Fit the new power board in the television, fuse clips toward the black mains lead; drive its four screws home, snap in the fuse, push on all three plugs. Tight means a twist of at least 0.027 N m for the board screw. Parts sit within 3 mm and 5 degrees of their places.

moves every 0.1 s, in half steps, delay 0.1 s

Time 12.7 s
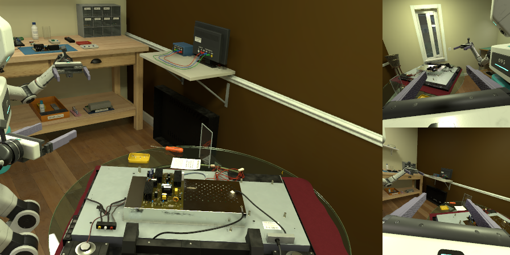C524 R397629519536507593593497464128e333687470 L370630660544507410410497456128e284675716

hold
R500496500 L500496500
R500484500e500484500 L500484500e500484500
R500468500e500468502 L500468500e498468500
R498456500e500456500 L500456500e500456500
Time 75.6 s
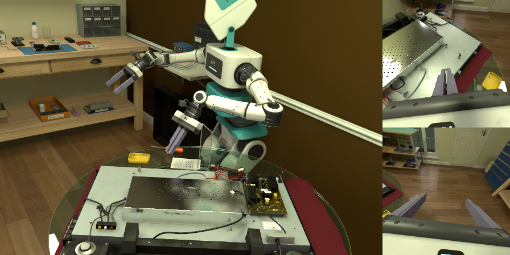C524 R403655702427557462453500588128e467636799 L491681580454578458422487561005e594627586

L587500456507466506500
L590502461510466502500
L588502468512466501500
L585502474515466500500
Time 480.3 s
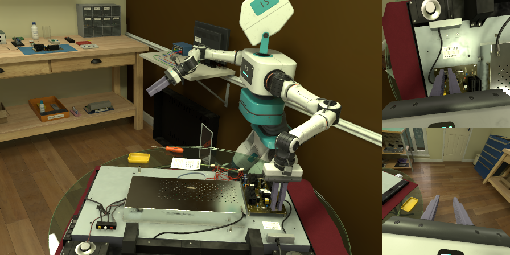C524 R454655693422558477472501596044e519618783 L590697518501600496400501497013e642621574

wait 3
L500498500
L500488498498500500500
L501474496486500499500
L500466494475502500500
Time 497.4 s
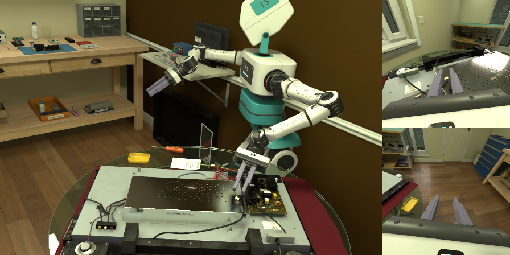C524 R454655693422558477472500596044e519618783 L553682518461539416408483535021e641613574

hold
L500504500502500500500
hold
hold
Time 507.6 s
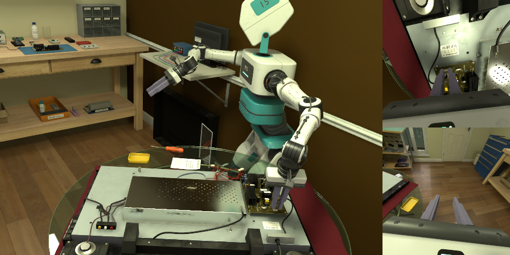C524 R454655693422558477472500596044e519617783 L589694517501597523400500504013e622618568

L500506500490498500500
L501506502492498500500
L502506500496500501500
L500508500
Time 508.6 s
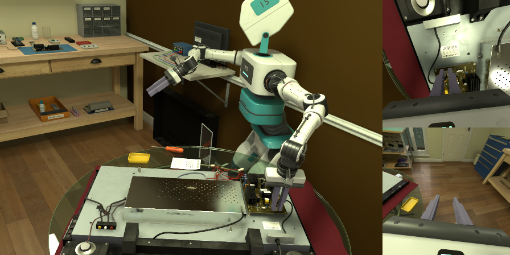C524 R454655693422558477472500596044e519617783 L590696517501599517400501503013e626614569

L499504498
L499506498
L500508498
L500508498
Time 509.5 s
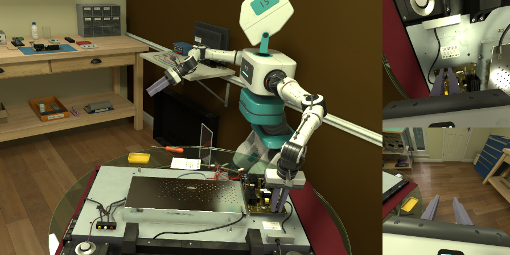C524 R454655693422558477472501596044e519617783 L589697517501598518400500503013e625615569

hold
hold
L500506500
L500502500499500498510
L500500500498500500509
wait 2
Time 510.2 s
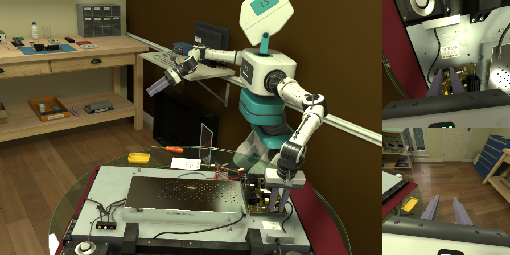C524 R454655693422558477472500596044e519618783 L590697517501599517400501503023e625615569

hold
hold
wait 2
R500502510505494495500 L500480498500500500503
R499504520513486489500 L500460494
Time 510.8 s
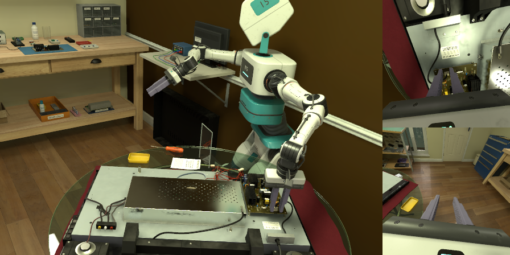C524 R454655694423559476470499595044e519617784 L589696516501599517400501503022e626614569

R499504531518482484500 L495448495
R498508534521478483500 L490448500496504501500
R498506534521478483500 L474458514485508502500
R500506533519480482495 L459468533476512504505
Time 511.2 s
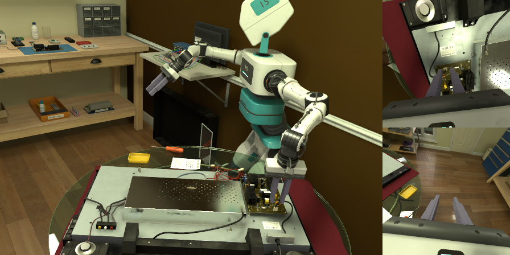C524 R454656701435572475455490589044e521613789 L586685517501599511400500506025e630611570

R502506533516478484500 L447476547472514505500
R504506534516474484500 L442480551471514507500
R506504534515470483500 L439480553469516509500e538478520
R508504533513468483496 L437478552469516509505
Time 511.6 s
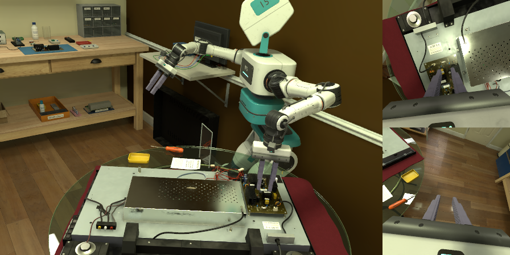C524 R454657708450582473437487577039e523611792 L574680528496599488402498517030e640603575

R511506532509468482500 L437478554469516507500
R513504532506468483500 L439480555469516507500
R513506532503466486500 L439480553471516507500
R514504528499464487500 L442478549471516507500
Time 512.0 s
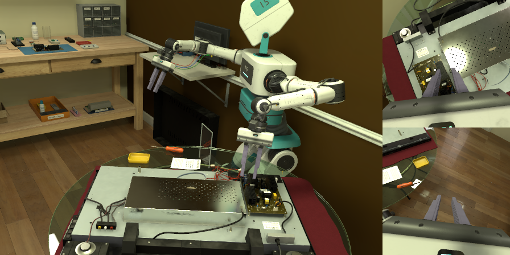C524 R457658715468589467419493558035e524612796 L561675539488593465404499530035e642600576

R514502528497466489500 L452482542476514506500
R514502526494466492500 L466488531483510504500
R512502526491464494500 L479494517491506502500
R512502526487464493500 L492498506498502501500
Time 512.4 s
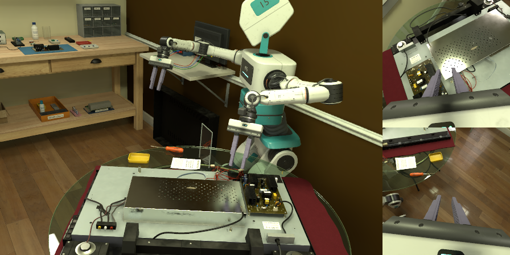C524 R460659721485589456406501534035e525616799 L553672546482587453407500537035e639601575

R512500526484466496500
R510500525484468500500
R508498525481470501500
R508498525479470503500
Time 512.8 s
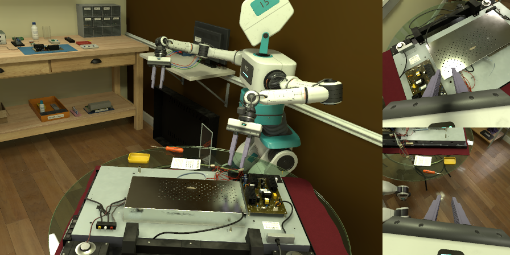C524 R463658727498582443401505509035e527620802 L553672547481587454407500537035e639601575

R508498525478472505500
R507498522480474505500
R504498517483480504500
R503500513487486503500
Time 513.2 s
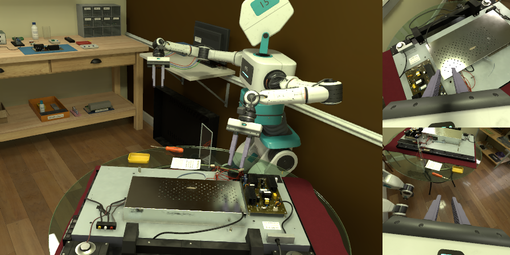C524 R464658732508572431401501490035e528624804 L553672547481587454407500537035e639601575

R502500507494492500500
hold
R500500500
hold
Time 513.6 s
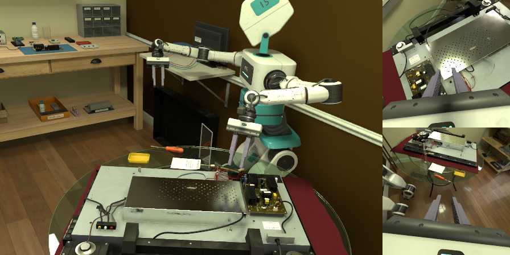C524 R464658733510570430401500486035e528625803 L553672547481587454407500537035e639601575

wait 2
L498502501 B500500501
R499500498 B500500502
R499500496500498500500 L496500501 B500500503
R500500494 B500500504
L493500502500502500500 B500500504
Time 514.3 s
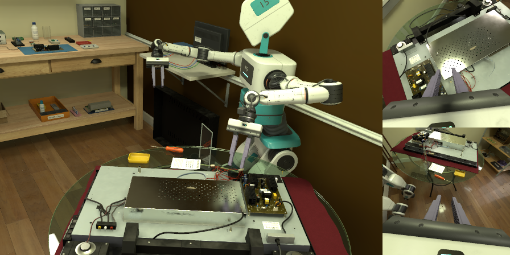C524 R464658731511570430401500485035e526625802 L553672546482587453407500536035e640602575

R499500498 L491500504 B500500505
R499500498 L491500504500502500500 B500500506
R500500494 L489500503500502500500 B500500508
R500500494500498502500 L486500505500502500500 B500500508
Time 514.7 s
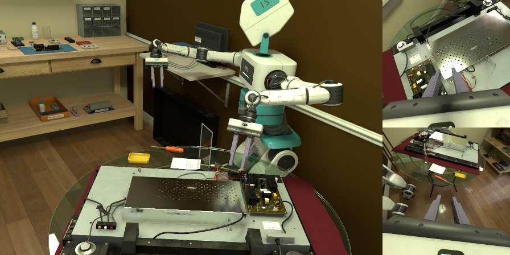C524 R463658728512570430401500483035e524625799 L554672546482587454407500536035e641603574

R499500496 L486500505500502500500 B500500509
R499500498 L482500506500504500500 B500500510
R501500496 L480500507500504500500 B500500511
R501500496 L479500509500504500500 B500500511
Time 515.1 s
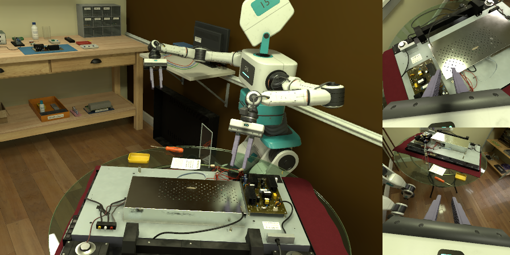C524 R463658722514570430402500479035e521625796 L555672546482587453407500536035e642605574

R499500496 L477500509500504500500 B500500512
R499500496 L473500510500504500500 B500500513
R499500496500498500500 L473502510500504500500 B500500514
R501500496 L473500510500506500500 B500500514
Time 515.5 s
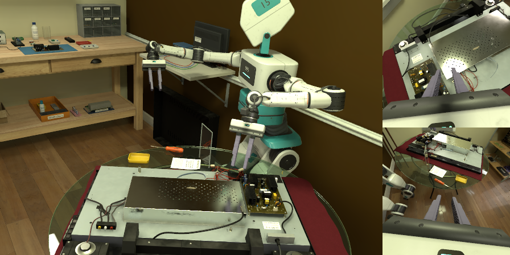C524 R462658715517570431403500475035e517625791 L556672545483587453406500535035e643609572

R501500496 L470500511500506500500 B500500515
R500500498 L468500513500506500500 B500500516
R499500496 L466500512500506500500 B500500517
L466500512500506500500 B500500517
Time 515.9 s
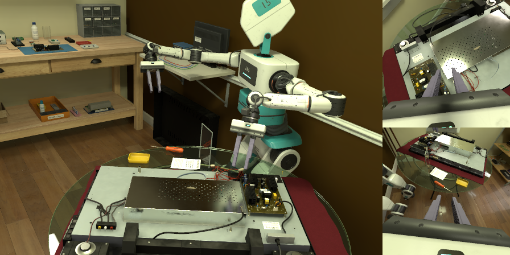C524 R462658707521570432405500470035e513625786 L557672545483587454406500535035e643614571

R500500498500498500500 L464500512500506500500 B500500518
R500500498 L462500513500506500500 B500500518
R499500496 L459500515498508501500 B500500519
R499500496 L459500515498508501500 B500500520
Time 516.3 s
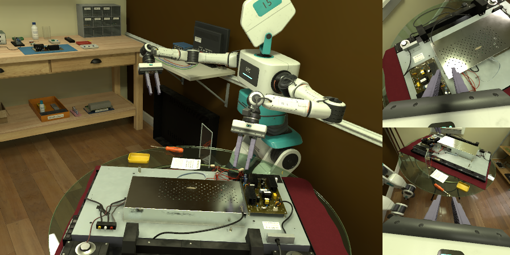C524 R462658698525570434407500464035e508625779 L557672545483587453406500534035e644621571

R501500496 L459500516500508500500 B500500520
L457500516500508500500 B500500521
R500500498 L455500516500508500500 B500500521
L454500517500508500500 B500500522
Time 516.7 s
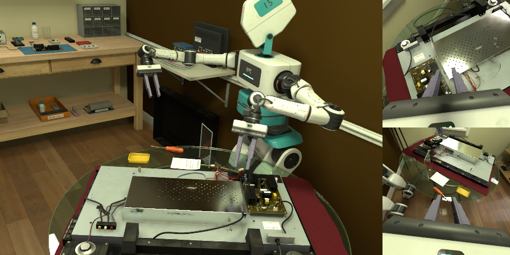C524 R463658688530570435409500458035e504625771 L559672544483587453406500534035e644628571

R500500498 L452500517500508500500 B500500522
R500500498 L452500517500508500500 B500500522
R500500498 L451500516500508500500 B500500523
R500500498500498500500 L450500518500510500500 B500500523
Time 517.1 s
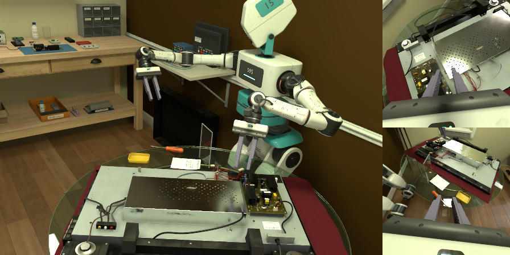C524 R465658677534570438412500452035e500625763 L559672544484587453406500533035e642633572

R501500496 L450502518500508500500 B500500523
L448500520500508502500 B500500524
L448500518500510502500 B500500524
L448500518500510500500 B500500524
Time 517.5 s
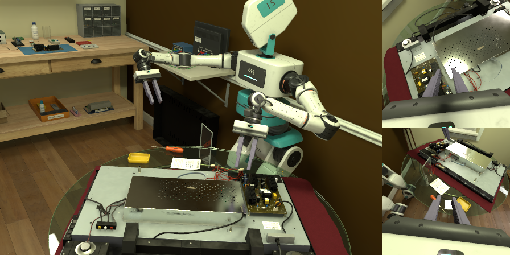C524 R468658665539570441417500445035e496625754 L559672544484587453406500533035e642637573

L448500520500510500500 B500500524
R500500498 L446498519500510500500 B500500525
L446500519500510500500 B500500525
L446500519500510502500 B500500525
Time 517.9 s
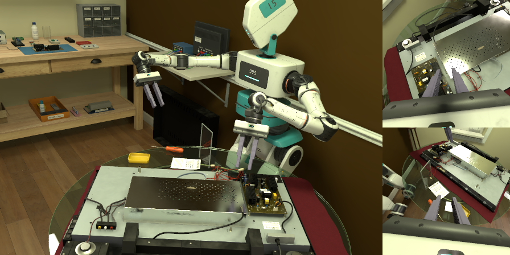C524 R471658654543570444421500439035e492625744 L560672544484587453406500533035e641639575

L445500521500510502500 B500500525
L444500519500510500500 B500500525
L444500519498510500500 B500500525
L443500521498510500500 B500500524
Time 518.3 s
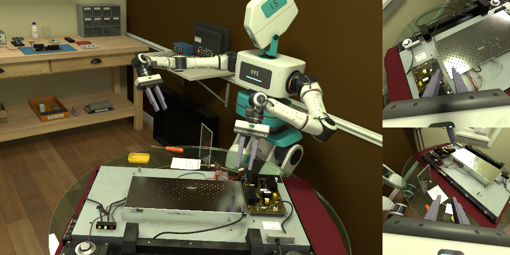C524 R476658643548570447426500433035e490625735 L560672544484587453405500533035e641640578

L443500521500510500500 B500500524
L446500519500510502500 B500500525
L446500517500510502500 B500500525
L446500519500510500500 B500500524
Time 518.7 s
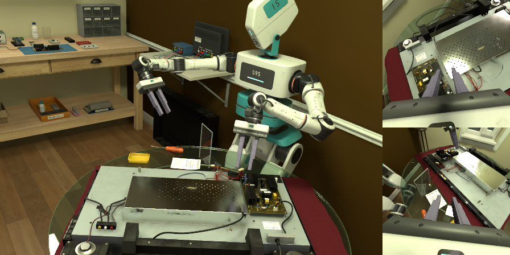C524 R481658632552570451431500427035e488625725 L560672544484587453405500533035e641640581

L445500521500510500500 B500500524
R498500501 L446500519500510500500 B500500524
L448500518500510500500 B500500523
L446498519500510502500 B500500523
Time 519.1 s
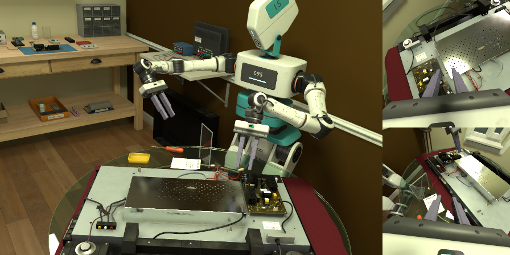C524 R487658623555570455437500422035e487625716 L560672544484587453406501533035e641640584

R500500502 L446498519500510502500 B500500523
L450500518500508500500 B500500523
L450502518500508500500 B500500522
R498500501 L448500518500510502500 B500500522
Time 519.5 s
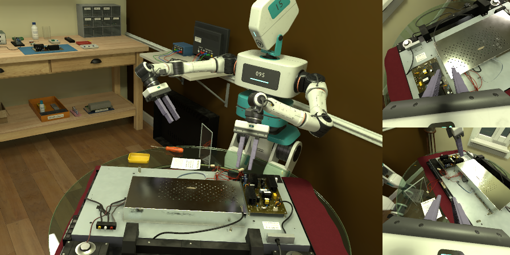C524 R493658614558570459443500418035e487625707 L560672544484587453405500532035e641639587

L451498516500510502500 B500500521
R500498502500502500500 L452500517500508500500 B500500521
R500500502 L452500517500508500500 B500500520
R497500503 L452500517500508500500 B500500520
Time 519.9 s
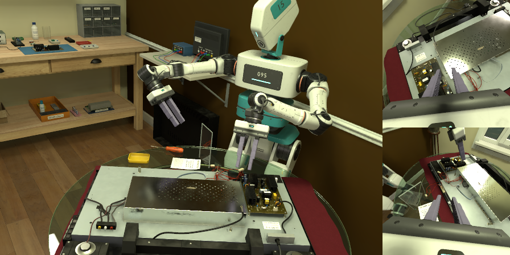C524 R499658607560570463448500415035e487625699 L560672544484587453405500533035e640638590

R498500501 L455500516500508500500 B500500519
R498500501 L457500516500508500500 B500500518
L457500516500508500500 B500500518
R500500502 L457500514500508502500 B500500518
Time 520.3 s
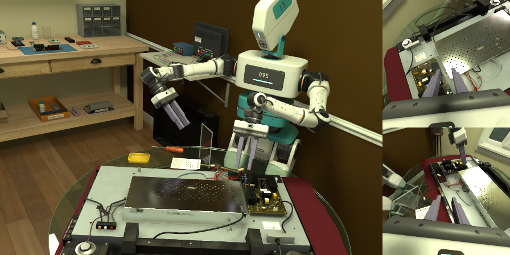C524 R505658600562570466453500412035e487625692 L559672544484587453406500533035e639637593

R500500502 L460500513500508502500 B500500517
R497500503 L462498513500508500500 B500500516
R497500503500502500500 L461498515500506500500 B500500515
R498500501 L463500516500506500500 B500500514
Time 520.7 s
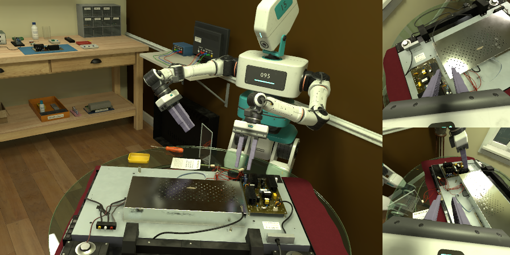C524 R510658595564570469457500410035e488625686 L559672544483587453406500534035e639635596

R498500501 L466500512500506500500 B500500514
R498500501 L468500511500506500500 B500500513
R497500503 L470500511498506501500 B500500512
R495500503 L470500511498506501500 B500500512
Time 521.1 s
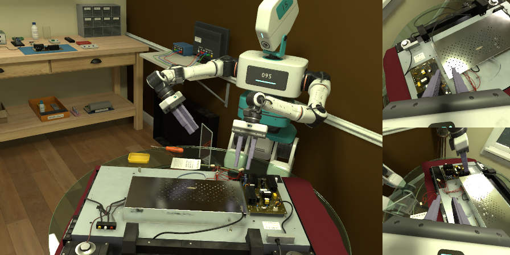C524 R514658591565570472460500408035e488625682 L558672544483587453406500534035e638635599

L470500511500506500500 B500500511
R498500501500502500500 L475500508 B500500510
R497500503 L475500510500504500500 B500500509
R497500503 L477500509500504500500 B500500508
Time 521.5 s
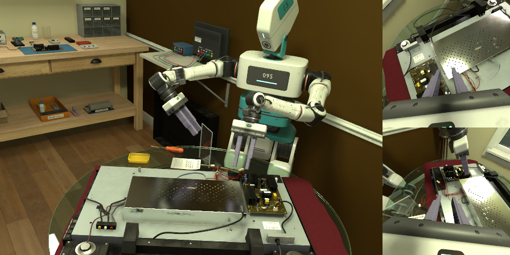C524 R517658589566570473462500407035e489625679 L558672545483587453406500534035e637633601

R497500503 L480500507500504500500 B500500507
R495500503 L482500506500504500500 B500500506
L482500506 B500500506
R498500501500502500500 L484500504500502500500 B500500505
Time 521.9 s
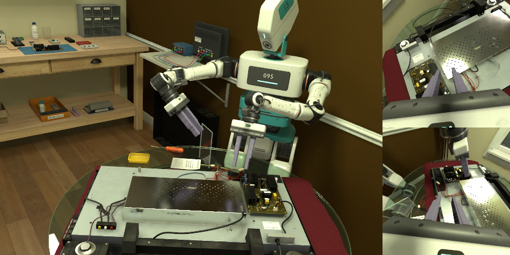C524 R519658587566570475464500407035e489625676 L556672545483587453406500535035e636633603

R497500503 L489500503500502500500 B500500504
L490498506 B500500503
R497500503 L491500504500502500500
R495500503 L491500502 B500500501
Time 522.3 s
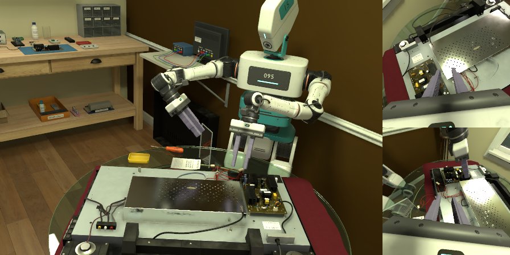C524 R520658587566570475465500406035e489625676 L556672546483587453406500535035e635632604

R495500503500502500500 L493500502
R498500501
R498500501 L498500501500502502500
hold
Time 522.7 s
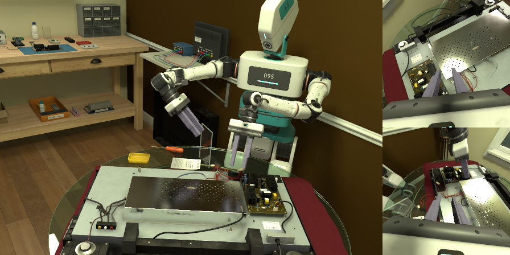C524 R519658587566570474464500407035e488625677 L555672546483587453407500536035e634632604

L500500500500500500500
hold
hold
R512514495 L505504514502490500500
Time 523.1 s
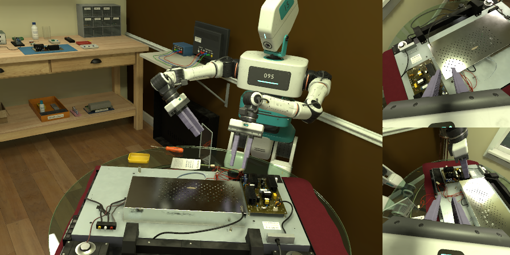C524 R519658587566570474464500407035e488625677 L554672546482587453407500536035e634632604

R526528488 L509510529504478501500
R533536485 L513516540504470501500
R533536484500502500500 L514516545504466499500
R535538484 L515516549506464500500
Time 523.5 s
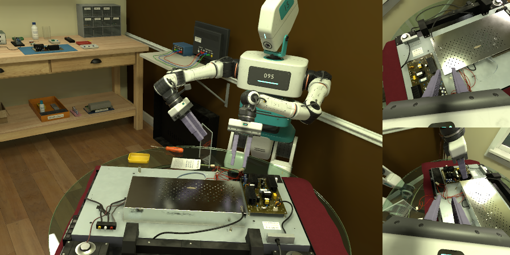C524 R524664585566571474464500407035e490629675 L557674553489588453402498519035e633635605

R534538486 L515516549506464500500
R530534487 L516518549506464500500
R523526489 L515518549506464500500
R512514493 L515516549506464500500
